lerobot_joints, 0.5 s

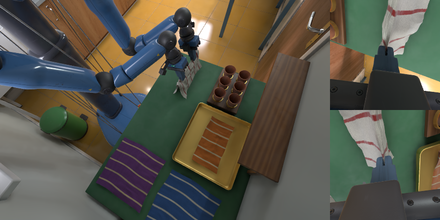R joints -54 33 79 -15 -100 -41, 465 222 115, 32 0 -95, 95 1 32, 2. L joints 25 5 122 8 -109 -111, 463 363 115, 32 0 -95, -95 -1 -32, 2. Torso joints 641. Base. Camera 656 -197 796, -25 30 -92, 87 48 -8
{"right_j1.pos": -54.3, "right_j2.pos": 33.2, "right_j3.pos": 78.8, "right_j4.pos": -15.0, "right_j5.pos": -100.4, "right_j6.pos": -40.6, "right_grip.pos": 2, "left_j1.pos": 25.3, "left_j2.pos": 4.8, "left_j3.pos": 121.8, "left_j4.pos": 8.3, "left_j5.pos": -109.4, "left_j6.pos": -110.8, "left_grip.pos": 2, "t1.pos": 641.1, "forward.pos": 0.0, "left.pos": 0.0, "turn_left.pos": 0.0}

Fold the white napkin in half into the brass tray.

{"right_j1.pos": -52.8, "right_j2.pos": 31.8, "right_j3.pos": 87.2, "right_j4.pos": -20.8, "right_j5.pos": -102.3, "right_j6.pos": -45.0, "right_grip.pos": 3, "left_j1.pos": 21.4, "left_j2.pos": 6.3, "left_j3.pos": 126.8, "left_j4.pos": 9.6, "left_j5.pos": -108.6, "left_j6.pos": -105.9, "left_grip.pos": 3, "t1.pos": 641.1, "forward.pos": 0.1, "left.pos": 0.0, "turn_left.pos": 0.0}
